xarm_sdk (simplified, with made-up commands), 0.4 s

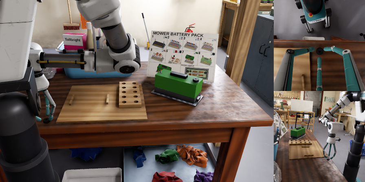R 363 -22 33, 0 0 -100, 69 73 0, 39, tips 0 -26 199, 22 12 199, -23 13 199. Base. Camera -524 -159 596, 84 -27 -47, -31 -95 0
arm.set_servo_cartesian([362.9, -21.9, 33.1, -179.9, -0.1, 136.6])
arm.set_gripper_position(191)
arm.move_thumb(0.0, -26.0, 199.2)
arm.move_index(22.5, 12.4, 199.3)
arm.move_middle(-22.7, 13.4, 199.4)
base.move(0.0, 0.0, 0.0)

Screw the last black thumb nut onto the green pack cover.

arm.set_servo_cartesian([364.6, -21.8, 14.7, -179.8, 0.1, 136.4])
arm.move_index(22.6, 12.2, 199.2)
arm.move_middle(-22.8, 13.4, 199.4)
base.move(0.0, 0.1, 0.0)
